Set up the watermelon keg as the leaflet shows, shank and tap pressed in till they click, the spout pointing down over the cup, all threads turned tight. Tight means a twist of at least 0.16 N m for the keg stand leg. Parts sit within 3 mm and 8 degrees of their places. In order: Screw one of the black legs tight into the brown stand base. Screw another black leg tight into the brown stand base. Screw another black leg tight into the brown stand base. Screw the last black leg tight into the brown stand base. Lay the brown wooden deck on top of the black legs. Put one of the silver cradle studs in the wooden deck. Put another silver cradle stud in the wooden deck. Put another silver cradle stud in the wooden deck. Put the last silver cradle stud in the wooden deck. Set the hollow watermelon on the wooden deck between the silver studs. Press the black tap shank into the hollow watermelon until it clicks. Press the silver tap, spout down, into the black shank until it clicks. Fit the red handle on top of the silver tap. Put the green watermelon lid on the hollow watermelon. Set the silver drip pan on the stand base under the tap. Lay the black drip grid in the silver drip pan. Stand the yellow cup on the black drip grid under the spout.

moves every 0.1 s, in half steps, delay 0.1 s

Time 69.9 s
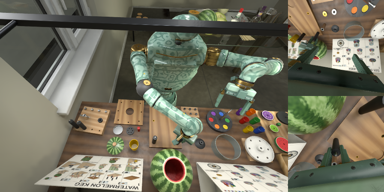C555 R556694303501600501437500577025e502633351 L608645327481587454592500461110e679622384

R499498498498600501500
R499498498498602501500
R500498500498602501500
R498498501498600501500
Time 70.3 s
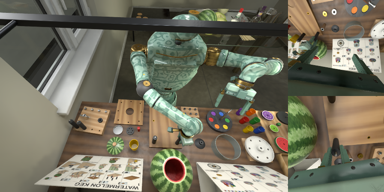C555 R556694303502600501510499600025e502634351 L608645327481587454592500461110e679622384

R498498501498600501500
R498498501498602501500
R500498500498598501500
R500498500498566501500
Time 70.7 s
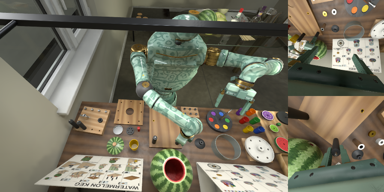C555 R556694303502600501576498565025e501636351 L608646327481587454592500461110e679622384

hold
R501498502498504501500
hold
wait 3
R501498502498500501510
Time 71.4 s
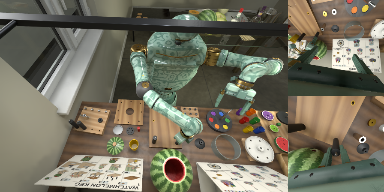C555 R556694303502600501583498556025e501636351 L608646327481587454592500461110e679622384

hold
hold
R498498501
R497498499500482500500
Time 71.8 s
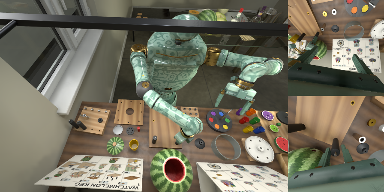C555 R556694303501600500583499556035e501636351 L608646327481587454592500461110e679622384

R498498501500440500500
R501498502500406500500
R498500501501396502500
R500500500501394502500
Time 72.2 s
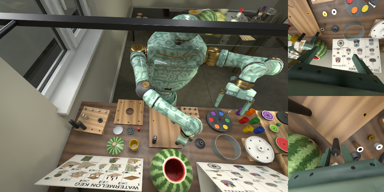C555 R556694303501600501535499594035e501634351 L608645327481587454592500461110e679622384

R500498500500392500500
R499498503500392500500
R498498501500392500500
R500498500500394500500
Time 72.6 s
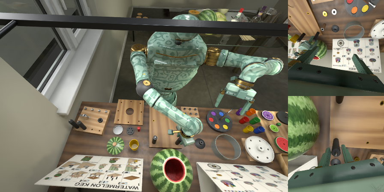C555 R556694303502600501454500589035e502632351 L608645327481587454592500461110e679622384

R501500502500394500500
R501500502500392500500
R498498501498392501500
R498498501500394500500
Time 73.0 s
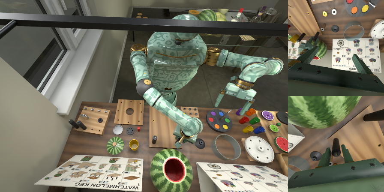C555 R556694303501600500404501527035e502631352 L608646327481587454592500461110e679622384

R500498500500394500500
R501498502500392500500
R501498502500392500500
R500500500500394500500
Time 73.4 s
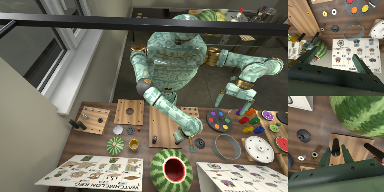C555 R556694303502600501415502447035e502630352 L608646327481587454592500461110e679622384

R498500501500394500500
R499498503500392500500
R500498500500392500500
R500498500500394500500
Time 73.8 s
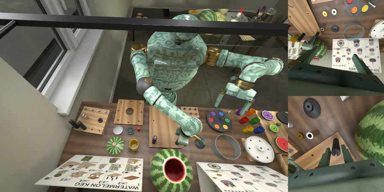C555 R556694303502600501481501402035e503629352 L608645327481587454592500461110e679622384

R500498500500394500500
R498498501500392500500
R499500503500392500500
R499500503500410500500
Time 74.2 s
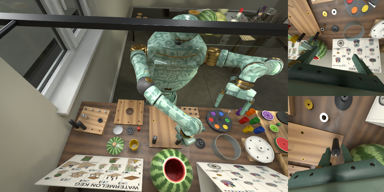C555 R556694303502600501551500414035e503628352 L608646327481587454592500461110e679622384

R500498500500452500500
R500498500
hold
R498500501500502500479
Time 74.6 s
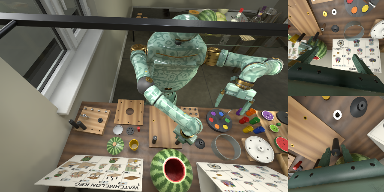C555 R556694303502600501575499434035e503628352 L608646327481587454592500461110e679622384

hold
hold
R501498502
R501498502500516500500
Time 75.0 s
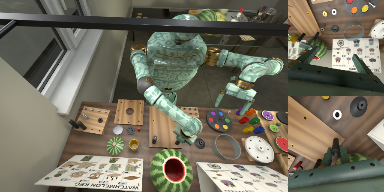C555 R556694303502600501575499434025e503628352 L608646327481587454592500461110e679622384

R501498502500554500500
R501498502500588500500e497508499
R501498502500598500500
R500498500500600500500
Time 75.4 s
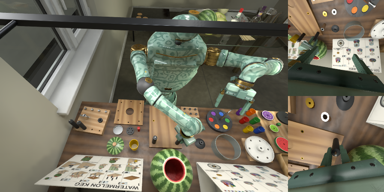C555 R556694303502600501527500404025e502629352 L608646327481587454592500461110e679622384

R500498500500600500500
R500498500500600500500
R500498500500600500500
R500498500500600500500
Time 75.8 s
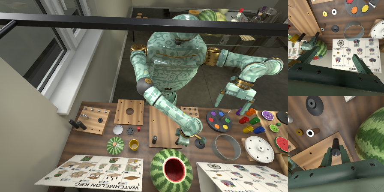C555 R556694303502600501461501408025e502630352 L608645327481587454592500461110e679622384

R500498500500600500500
R500498500500600500500
R500498500500600500500
R500498500498600501500
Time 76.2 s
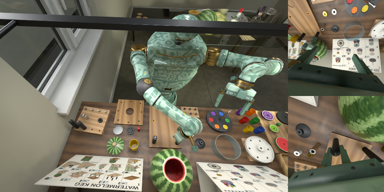C555 R556694303501600501405502470025e502631352 L608645327481587454592500461110e679622384

R500498500498600501500
R499498498500600500500
R499498498498600501500
R500498500498600501500
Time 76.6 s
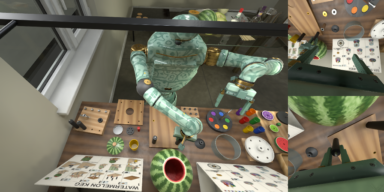C555 R556694303501600501411501545025e502632351 L608645327481587454592500461110e679622384

R500498500498600501500
R500496500498600501500e497512499
R500496500498600501500
R500496500498592501500
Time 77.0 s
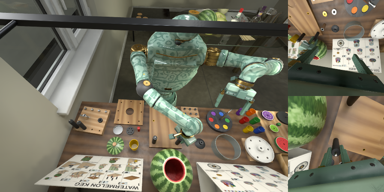C555 R556694303501600501468499595025e501634351 L608646327481587454592500461110e679622384

R500496500498568501500
R500496500498548501500
R500496500498542501500
R500496500498542501500
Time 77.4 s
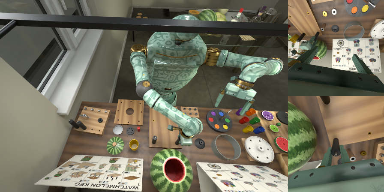C555 R556694303501600501511499599025e501635351 L608645327481587454592500461110e679622384

R500496500498542501500
R498496501498536501500
R498496501498526501500
R501498502500496500500
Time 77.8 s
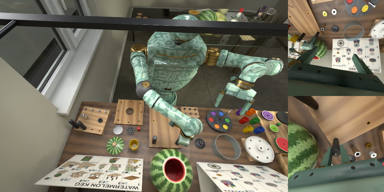C555 R556694303501600501536499593025e501635351 L608646327481587454592500461110e679622384

hold
hold
hold
hold
R501498502500498500519
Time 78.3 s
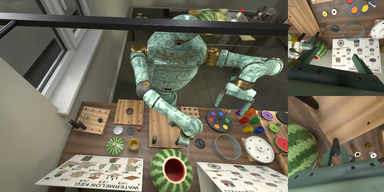C555 R556694303501600501532499595025e501635351 L608646327481587454592500461110e679622384

hold
hold
hold
R498498501
R498482501
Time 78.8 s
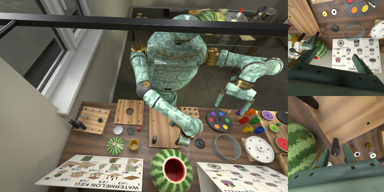C555 R556694303501600501531498595044e502635351 L608646327481587454592500461110e679622384

R498460501
R486440504
R468426506500502500500
R439438511
